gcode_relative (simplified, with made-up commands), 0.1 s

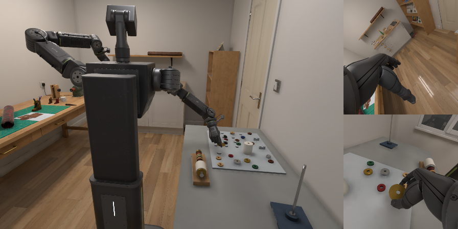R 300 -504 77, -3 -44 -90, -100 7 0, 27, tips 12 12 105, 13 66 105, 5 37 57, -8 33 51, -18 33 46. L 443 266 485, 0 0 -100, -100 0 0, 81, tips 13 10 103, 18 -89 104, 3 -89 105, -11 -90 102, -24 -88 86. Base. Camera -825 -333 626, 94 12 -31, 13 -99 2

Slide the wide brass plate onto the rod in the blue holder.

T1 G91 G1 X0.2 Y0.2 Z7.1 A0.0 B0.0 C0.0 S12.1
T1 M100 (ring) 0.1 -0.1 -1.5
